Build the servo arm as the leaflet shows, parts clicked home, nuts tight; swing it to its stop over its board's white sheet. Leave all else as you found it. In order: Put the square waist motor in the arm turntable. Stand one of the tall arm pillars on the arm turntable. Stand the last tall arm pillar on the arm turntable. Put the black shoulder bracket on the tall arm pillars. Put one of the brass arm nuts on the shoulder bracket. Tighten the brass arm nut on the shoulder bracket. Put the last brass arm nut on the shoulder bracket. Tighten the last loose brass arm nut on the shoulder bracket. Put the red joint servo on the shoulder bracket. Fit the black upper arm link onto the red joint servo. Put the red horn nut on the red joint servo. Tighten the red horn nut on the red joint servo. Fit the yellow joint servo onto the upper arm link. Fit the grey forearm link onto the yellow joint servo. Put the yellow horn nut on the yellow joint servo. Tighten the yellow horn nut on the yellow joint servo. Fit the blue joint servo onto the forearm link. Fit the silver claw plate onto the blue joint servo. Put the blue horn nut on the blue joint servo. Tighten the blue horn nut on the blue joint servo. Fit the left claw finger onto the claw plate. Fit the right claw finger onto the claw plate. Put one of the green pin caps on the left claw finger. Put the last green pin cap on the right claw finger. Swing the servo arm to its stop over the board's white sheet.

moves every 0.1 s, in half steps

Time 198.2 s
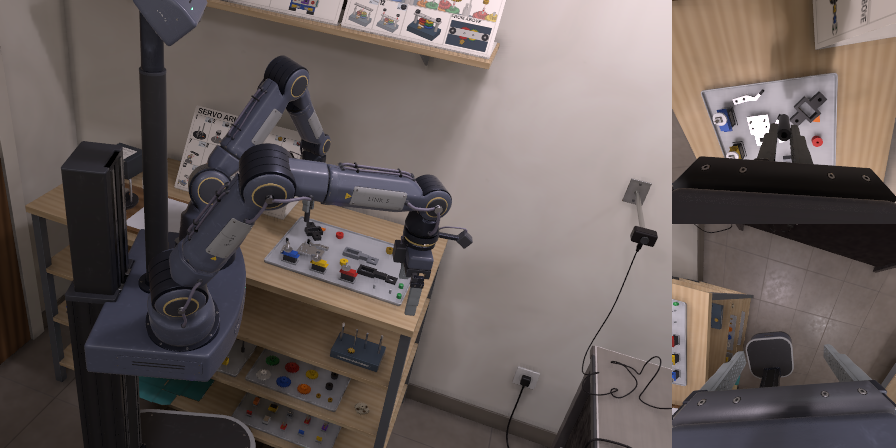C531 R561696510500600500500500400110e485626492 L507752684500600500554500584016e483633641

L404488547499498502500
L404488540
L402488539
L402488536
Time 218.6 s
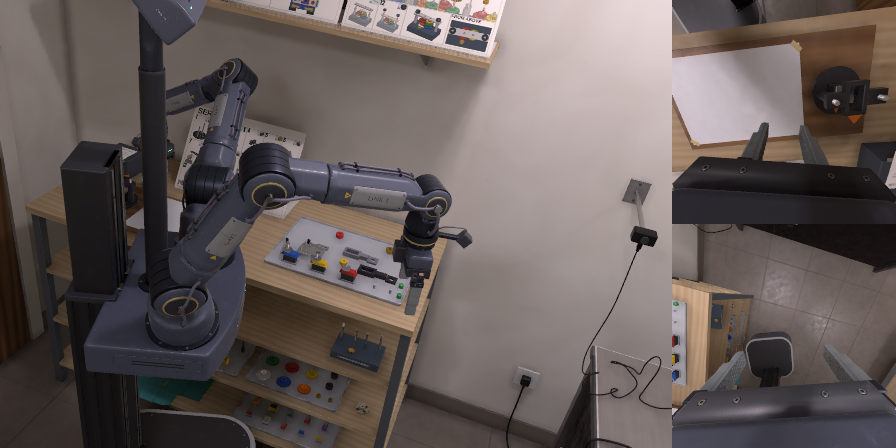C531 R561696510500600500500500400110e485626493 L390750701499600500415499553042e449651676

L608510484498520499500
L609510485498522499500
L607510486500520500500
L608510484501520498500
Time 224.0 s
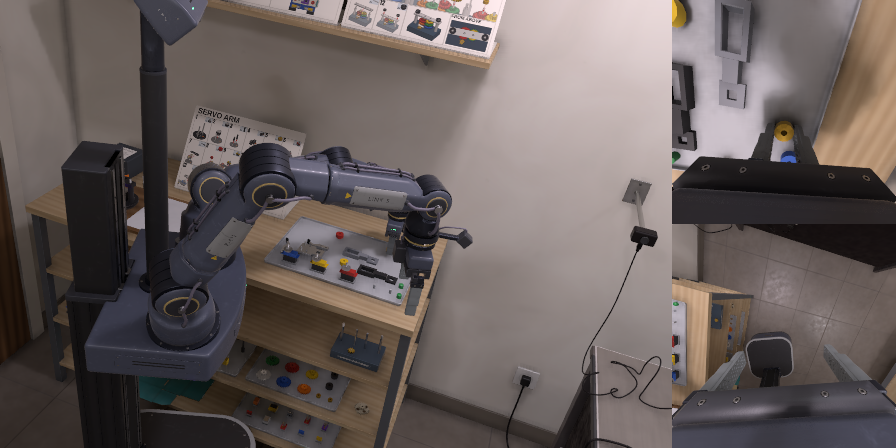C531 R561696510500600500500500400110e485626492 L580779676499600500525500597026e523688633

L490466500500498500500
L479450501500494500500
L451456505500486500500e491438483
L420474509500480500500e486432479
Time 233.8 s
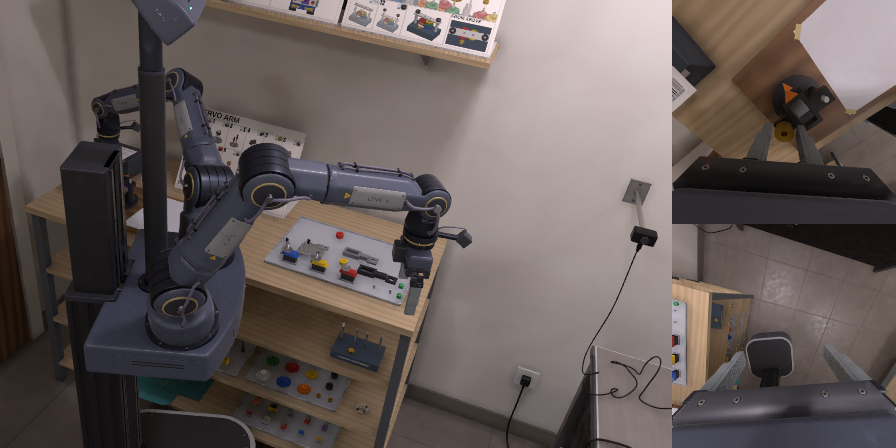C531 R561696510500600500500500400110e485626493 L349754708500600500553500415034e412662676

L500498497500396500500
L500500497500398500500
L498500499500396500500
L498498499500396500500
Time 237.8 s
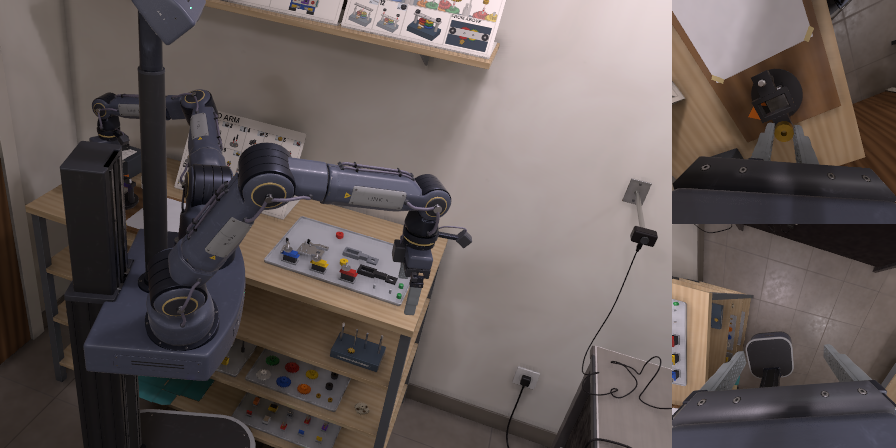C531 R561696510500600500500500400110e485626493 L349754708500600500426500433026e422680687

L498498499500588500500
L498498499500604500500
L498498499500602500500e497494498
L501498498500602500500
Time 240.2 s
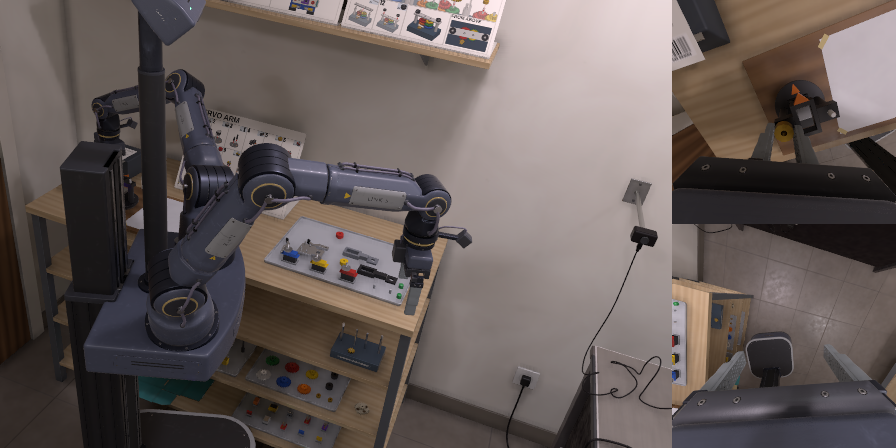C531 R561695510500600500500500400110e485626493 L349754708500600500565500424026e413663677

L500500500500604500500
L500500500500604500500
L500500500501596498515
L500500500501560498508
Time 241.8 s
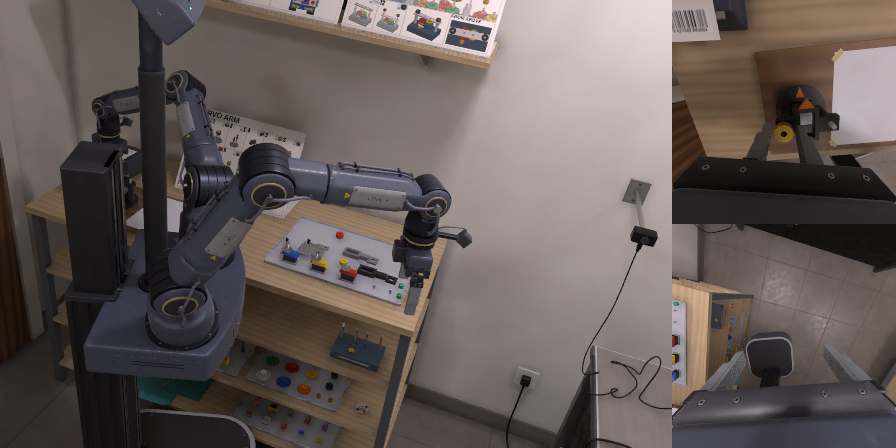C531 R561696510500600500500500400110e485626493 L349754708500600500591500459034e414664678

L498498499500396500500
L498500499500396500500
L500500497500398500500e513518513
L500498497500396500500
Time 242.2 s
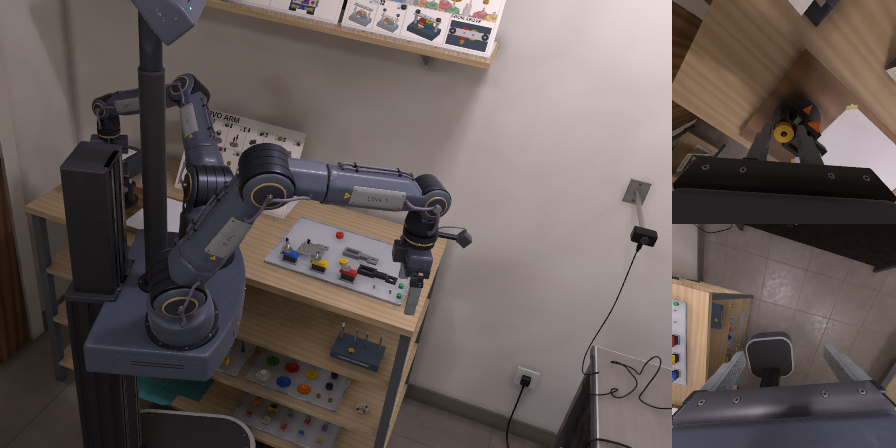C531 R561696510500600500500500400110e485626493 L349755708500600500594500535034e416667680

L500498497500396500500
L498498499500396500500
L500500497500394500500
L500498497502396501500
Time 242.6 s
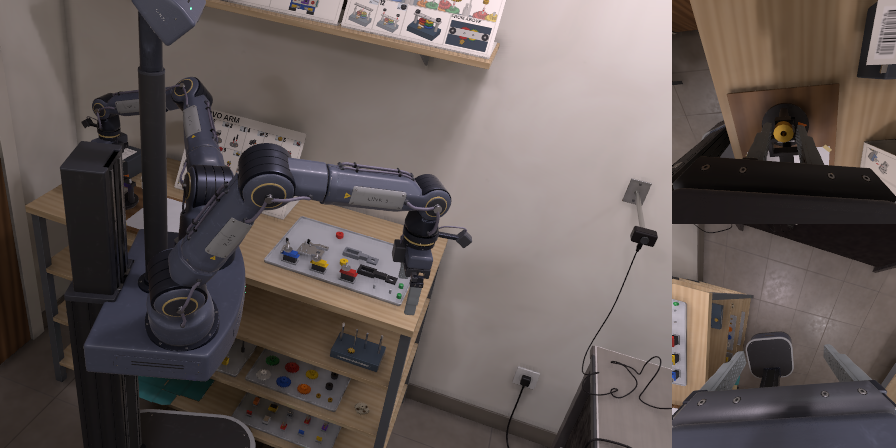C531 R561695510500600500500500400110e485627493 L349755708500600500541501591034e418670682

L498498499502398501500
L498498499501396498500e507522510
L500500497501394498500
L500500497500394500500
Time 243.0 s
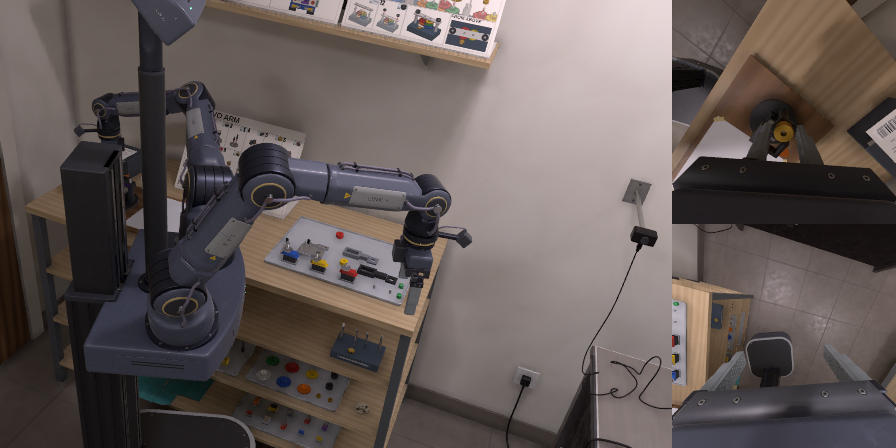C531 R561695510500600500500500400110e485626493 L349754708500600500474500596034e420674684

L500498497500396500500
L498498499500398500500
L498498499500396500500
L500498497500398500500
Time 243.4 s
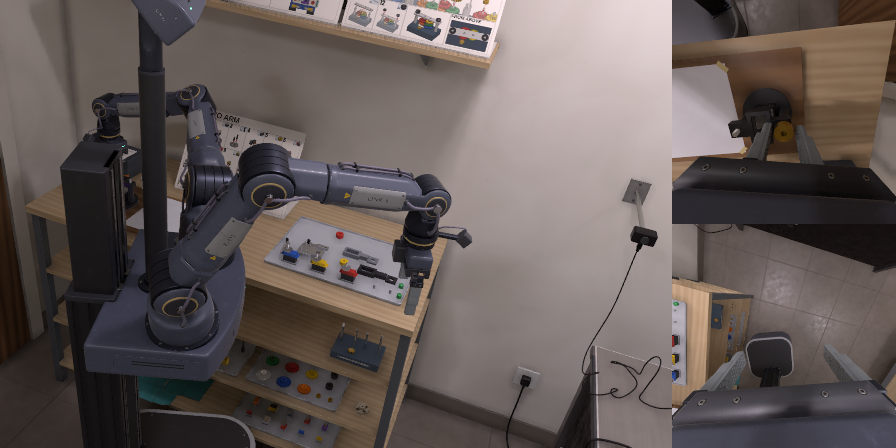C531 R561696510500600500500500400110e485627493 L349754708500600499409500541034e421676685

L500498497500396500500e508516506
L500500497500396500500
L500500500502398501500
L498498499502398501500
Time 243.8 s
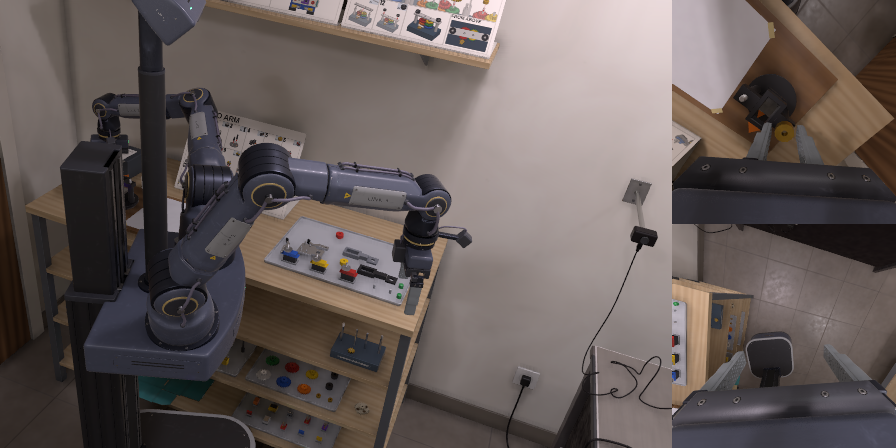C531 R561696510500600500500500400110e485626493 L349754708500600500406500465034e422679686

L500498497500404500500
L500498497500438500500e502512504
L498498499500478500500
hold
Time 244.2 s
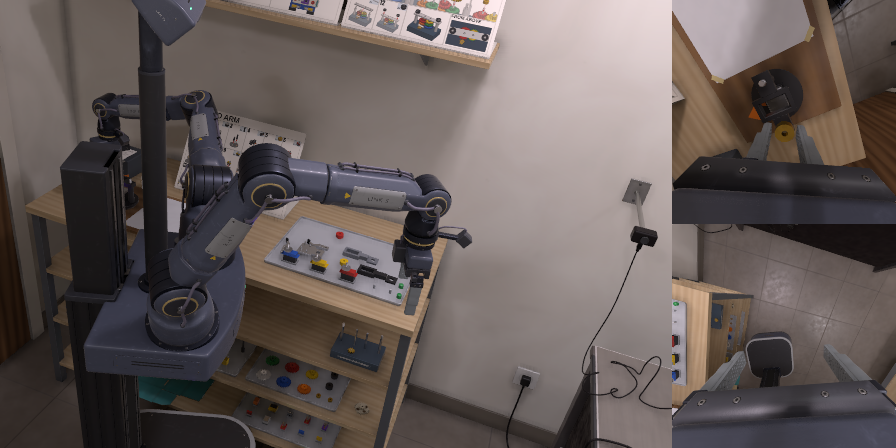C531 R561696510500600500500500400110e485627493 L349754708500600500426500433034e422681687

L500498497500500500480
hold
hold
hold
hold
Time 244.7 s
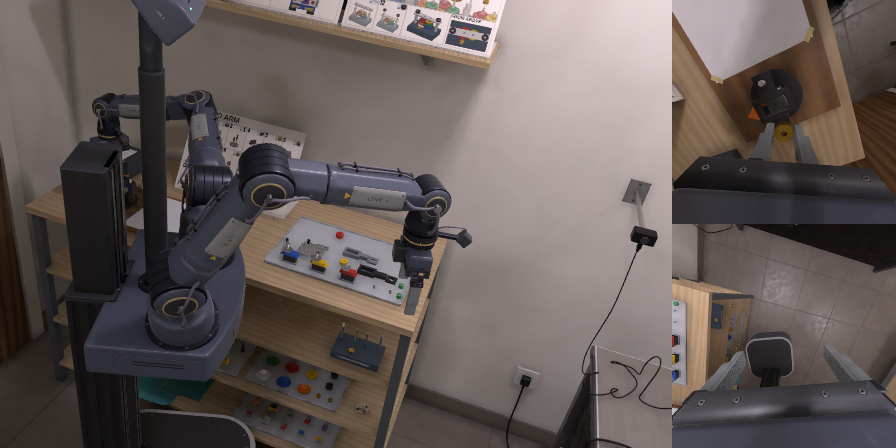C531 R561696510500600500500500400110e485627493 L349754708500600500426500433026e422681687

hold
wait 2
L498500499500544500500
L498500499500588500500
L498500499501604498500
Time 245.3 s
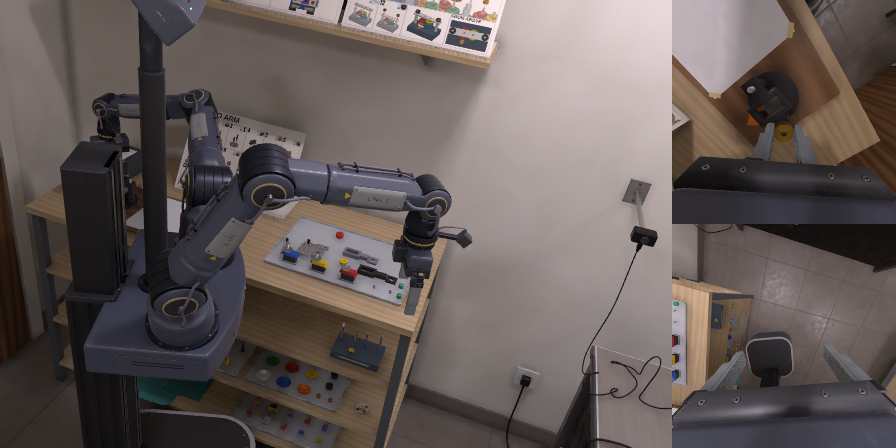C531 R561696510500600500500500400110e485627493 L349754708500600499408499460026e422679686

L500500500501604498500e497494498
L500500500500604500500
L500500500500602500500
L500500500501604498500
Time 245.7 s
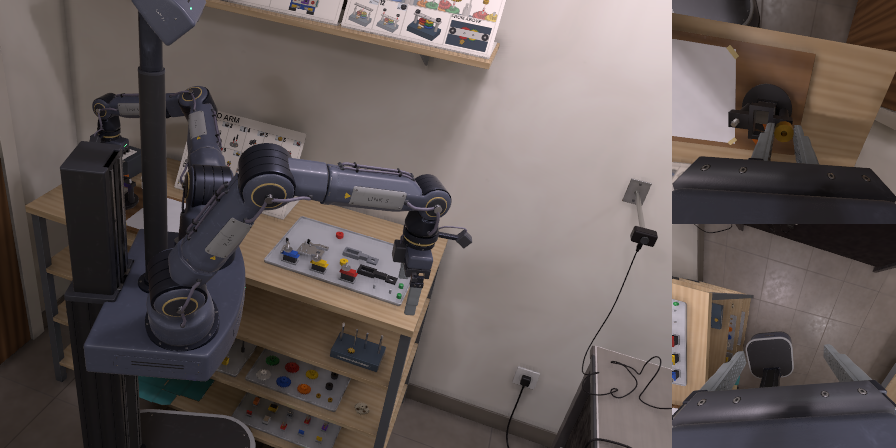C531 R561696510500600500500500400110e485626493 L349754708500600499407500537026e421677685

L500500500501604498500
L500500500500606500500
L500500500500604500500e495490496
L500500500501604498500
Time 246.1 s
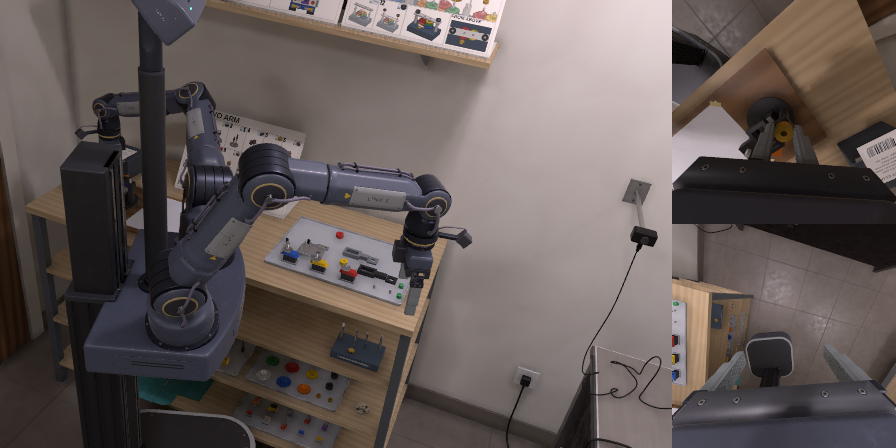C531 R561696510500600500500500400110e485626493 L349754708499600500451500587026e420674684

L500500500501604498500
L500500500500604500500
L500500500500604500500
L500500500500604500500e494492495
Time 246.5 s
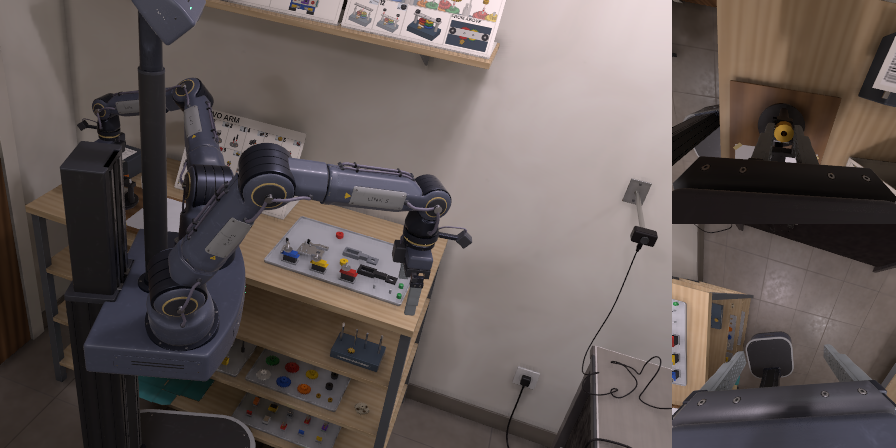C531 R561696510500600500500500400110e485626493 L349755708500600500536500593026e418670682

L500500500500606500500
L500500500500602500500
L500500500500604500500
L500500500500606500500
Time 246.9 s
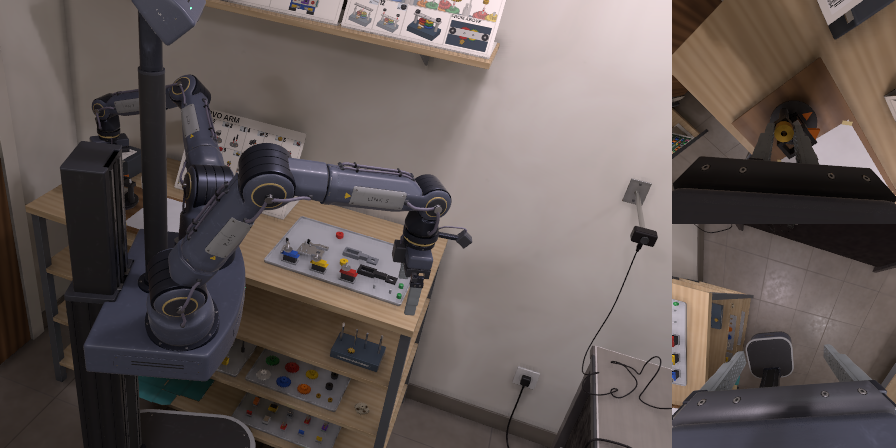C531 R561696510500600500500500400110e485626493 L349755708500600500592500540026e416668681

L500500500500604500500
L500500500500604500500
L500500500500606500500e493492492
L500500500500602500500
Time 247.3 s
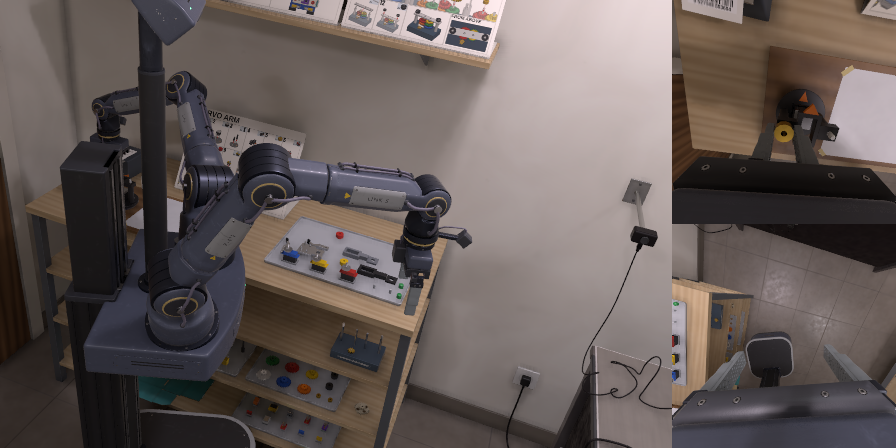C531 R561696510500600500500500400110e485627493 L349755708500600500593500464026e414665678

L500500500500604500500
L500500500500604500500
L500500500500606500500
L500500500501604498500
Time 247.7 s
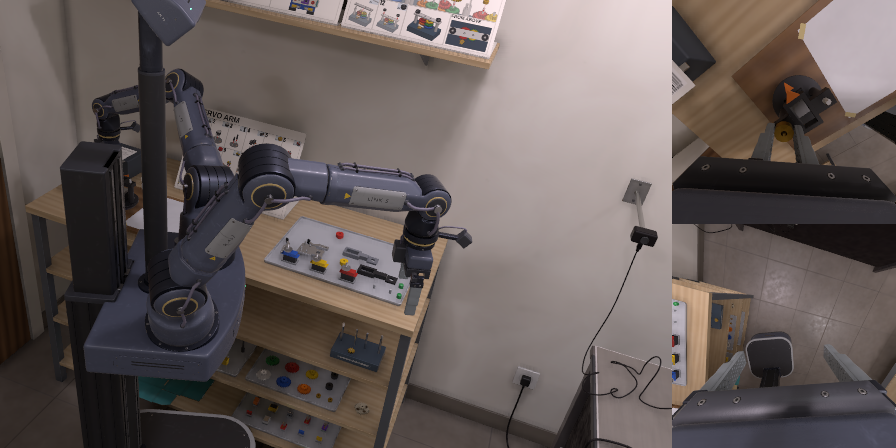C531 R561696510500600500500500400110e485627493 L349755708500600500549500413026e412662676

L500500500501596498515
L500500500500560500508
L500500500500522500500
hold
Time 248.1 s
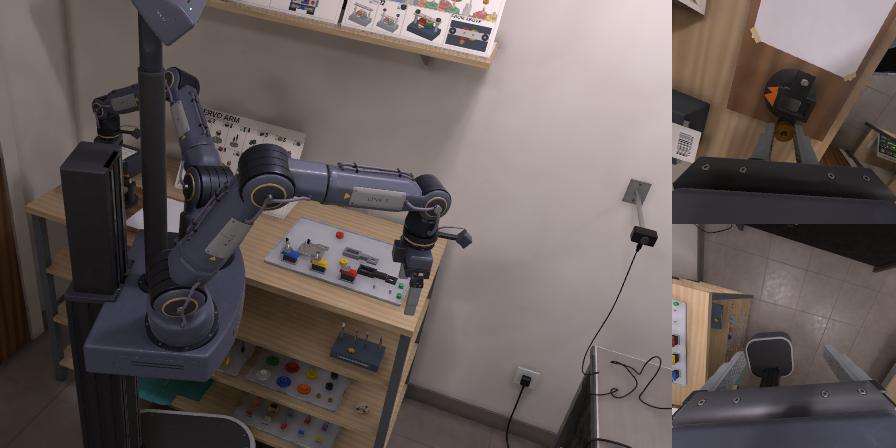C531 R561696510500600500500500400110e485627493 L349755708500600500494500400028e410661674

hold
L498498496
L498498496500492500500
L500498497500456500500
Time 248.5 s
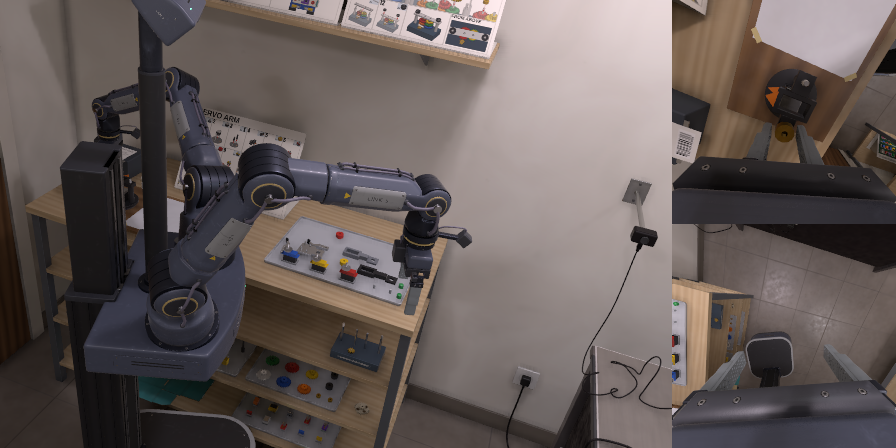C531 R561696510500600500500500400110e485627493 L349755708500600500497500400034e410661674

L500498497500418500500e515512514
L500500497500400500500
L500500497500396500500
L498498499500396500500
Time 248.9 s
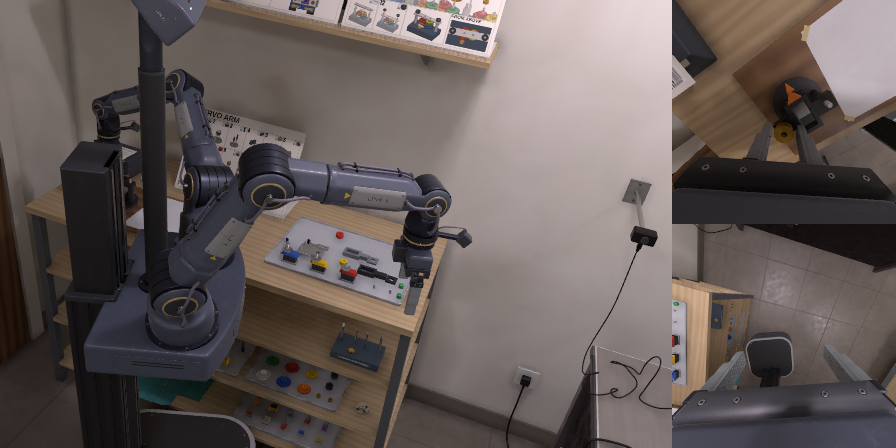C531 R561696510500600500500500400110e485627493 L349755708500600500553500415034e413663677

L498498499500396500500
L501498498500398500500
L500498497500396500500
L500500497500396500500
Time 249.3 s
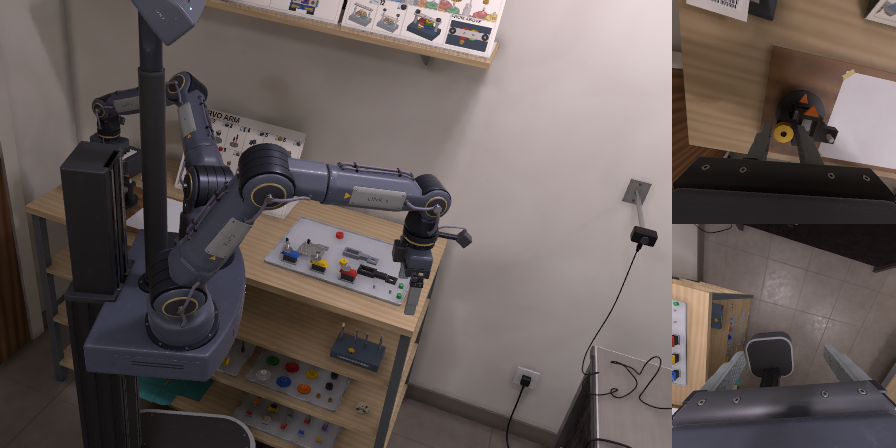C531 R561696510500600500500500400110e485627493 L349755708500600500599500488034e415666679

L498500499500398500500e511516511
L498498499500398500500
L500498497500396500500
L500498497502394501500
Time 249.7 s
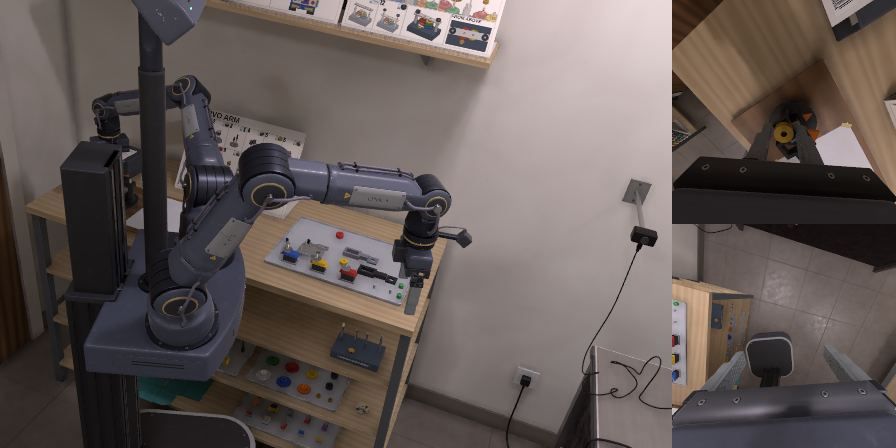C531 R561696510500600500500500400110e485626493 L349755708500600500579500561034e417669681

L500498497502396501500
L500500497501398498500e510520510
L500500497501398498500
L500500500500398500500
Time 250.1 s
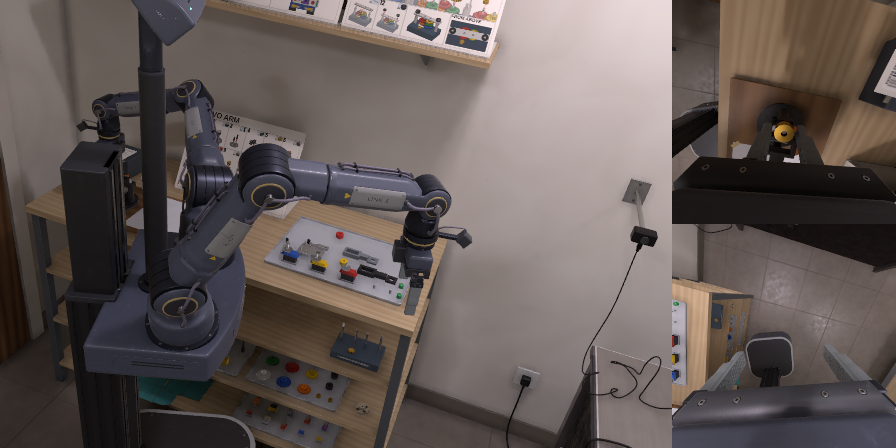C531 R561696510500600500500500400110e485627493 L349755708500600500513500599034e419672683

L498498499500396500500
L500498497500394500500
L500498497500396500500
L500498497500396500500
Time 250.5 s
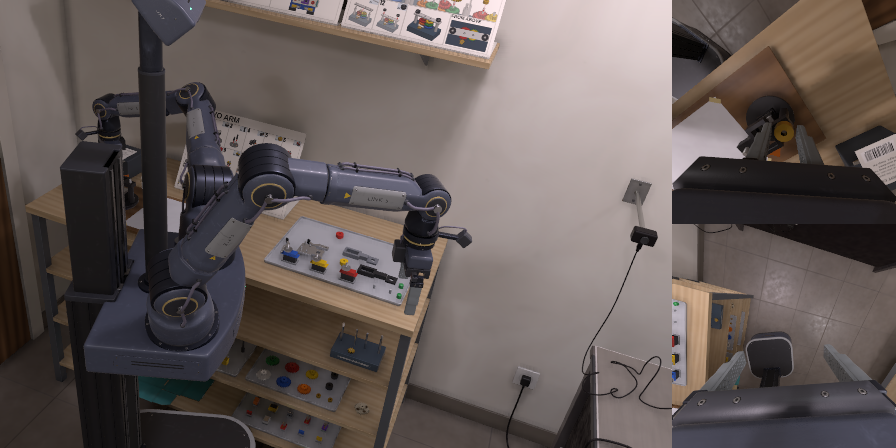C531 R561695510500600500500500400110e485627493 L349755708500600500447500585034e420675684

L498498499500396500500e507518508
L498498499500396500500
L498500499502398501500
L498500499502396501500
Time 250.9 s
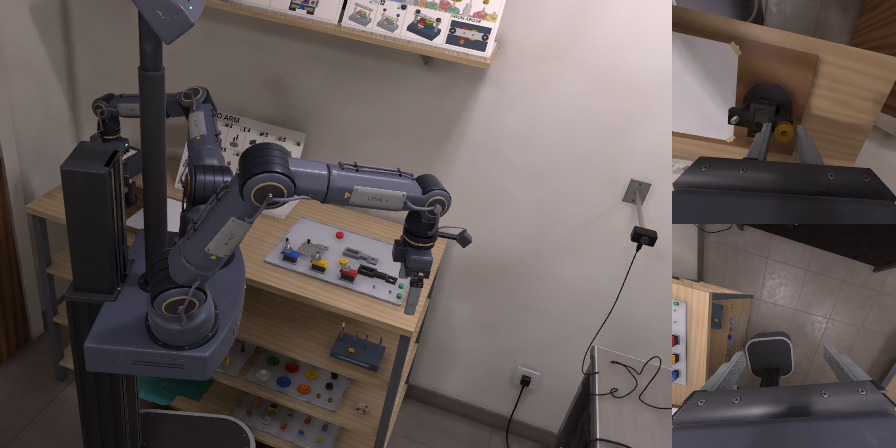C531 R561696510500600500500500400110e485626493 L349755708500600500401500513034e421678686

L500498497500396500500e506516505
L500498497500396500500
L500500497500404500500
L500498497500440500500
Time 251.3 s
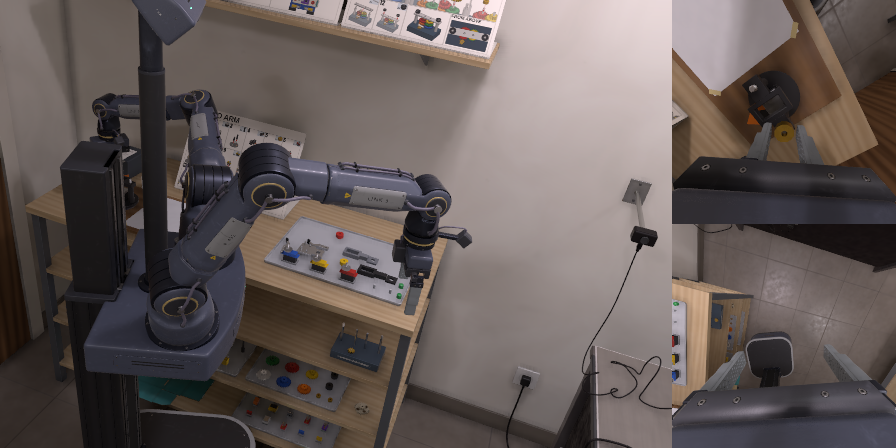C531 R561696510500600500500500400110e485626493 L349755708500600499419500441034e422681687

hold
hold
L498500499500500500480
hold
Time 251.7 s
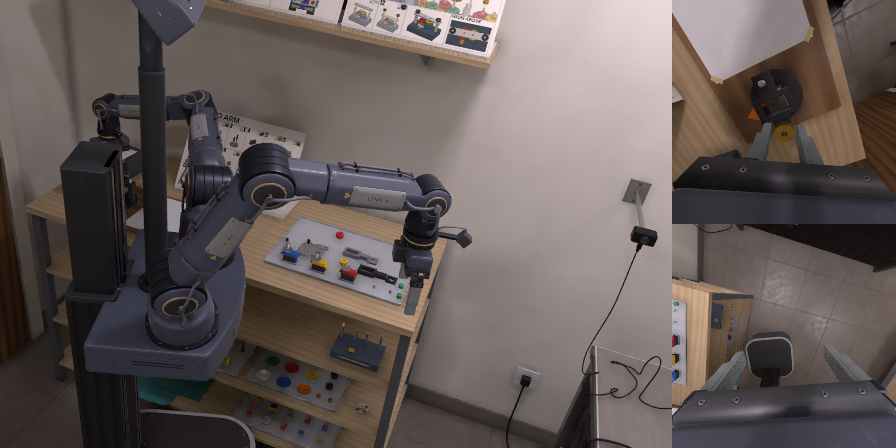C531 R561696510500600500500500400110e485626493 L349755708500600499426499433034e422681687

hold
hold
hold
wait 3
L501498498501544498500
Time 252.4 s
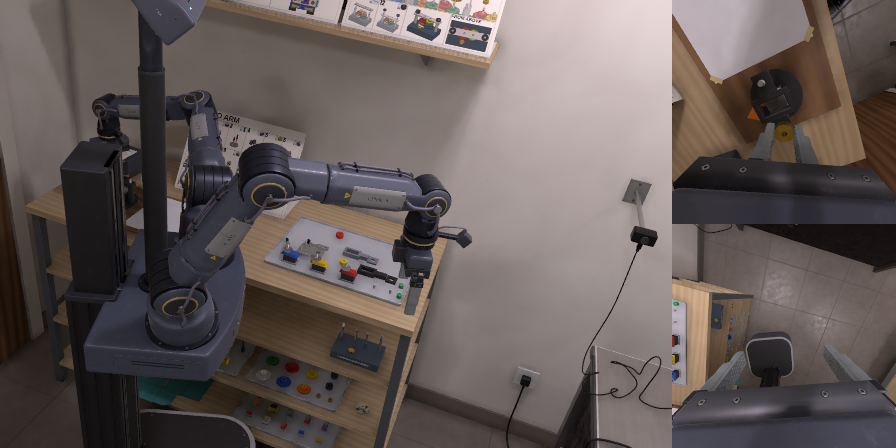C531 R561696510500600500500500400110e485626493 L349755708500600499426499433026e422681687

L501498498501588498500e500492497
L500498497501602498500
L500498497501604498500
L500498497501604498500
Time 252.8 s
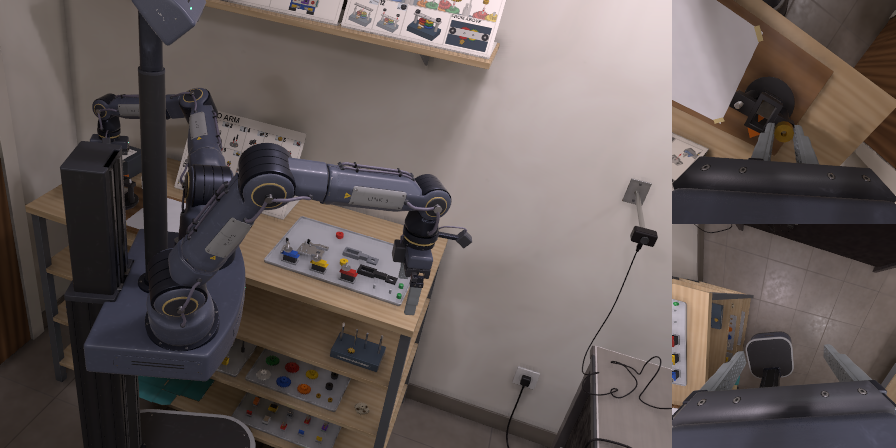C531 R561696510500600500500500400110e485626493 L349755708500600499400500498026e422678686

L500498497501606498500e495490496
L500498497500602500500
L500498497500604500500
L500498497500606500500
